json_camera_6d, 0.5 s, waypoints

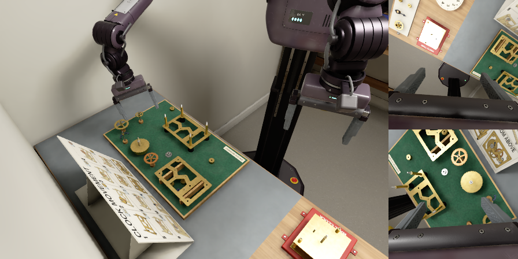R -195 -68 945, 29 78 56, -94 35 0, 110. L 263 2 559, 2 70 71, -92 -26 28, 110. Base. Camera 811, -2 -70 -71
{"right": {"position": [-0.195, -0.068, 0.945], "rotation": [0.193, 0.524, -0.830, -0.937, 0.350, 0.003], "gripper": 0.110}, "left": {"position": [0.263, 0.002, 0.559], "rotation": [-0.382, 0.664, -0.643, -0.924, -0.261, 0.280], "gripper": 0.110}, "base": [0.000, 0.000, 0.000]}

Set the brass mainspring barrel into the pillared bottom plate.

{"right": {"position": [-0.202, -0.037, 0.928], "rotation": [0.552, 0.517, -0.654, -0.825, 0.453, -0.338], "gripper": 0.110}, "left": {"position": [0.264, 0.001, 0.559], "rotation": [-0.382, 0.665, -0.642, -0.924, -0.261, 0.280], "gripper": 0.110}, "base": [0.000, 0.000, 0.000]}
